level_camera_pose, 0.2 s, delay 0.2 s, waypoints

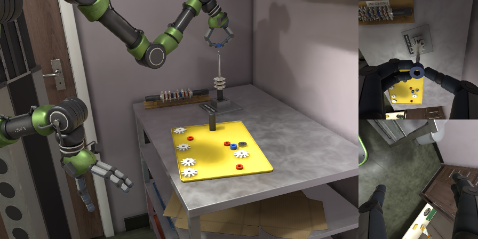R -226 531 772, 54 82 -18, 78 -57 -25, 126, tips 0 -75 146, 12 74 147, -12 74 147. L 153 341 1594, 0 100 0, 100 0 3, 17, tips 0 17 128, 12 -17 130, -12 -17 130. Base. Camera 1435, -3 39 92, 100 7 0
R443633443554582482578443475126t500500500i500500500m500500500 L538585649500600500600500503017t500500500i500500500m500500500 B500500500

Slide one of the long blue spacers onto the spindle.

L538589649500600500600500503002t500497499i500503499m500503499
